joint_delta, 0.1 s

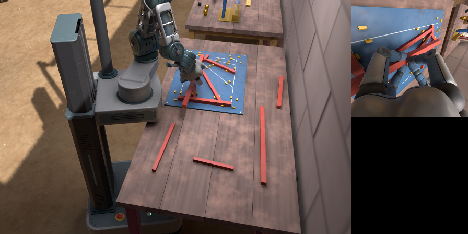R joints -68 132 17 145 -45 41 -62, 343 139 87, 27 64 -72, 85 19 49, 11, tips 0 -22 155, 10 0 149, 0 8 149, -21 0 156. Torso joints 583. Base. Camera 100 -1155 980, 9 74 -66, 99 -12 0

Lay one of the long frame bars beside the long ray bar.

R361516500519490417570489t500522487i479500484m500480485r537498473 B500500500
